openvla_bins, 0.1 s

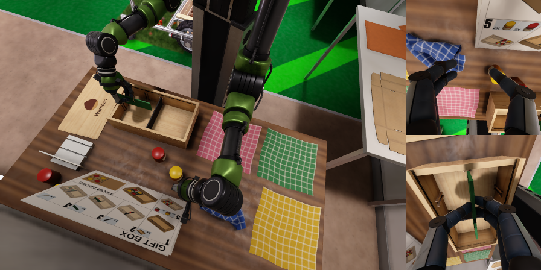R -328 -163 799, 13 35 93, 28 -91 30, 0, tips 0 -9 144, 12 7 146, -12 7 146. L -39 208 628, -7 41 91, -94 -34 8, 59, tips 0 39 145, 12 -37 146, -12 -37 146. Base. Camera 813, 7 -41 -91

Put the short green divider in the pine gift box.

127 128 130 128 128 128 0 128 128 128 128 128 128 128 128 128 128 128 128 128 128 128 120 128 128 128 128 128 128 128 128 128 128 128 128
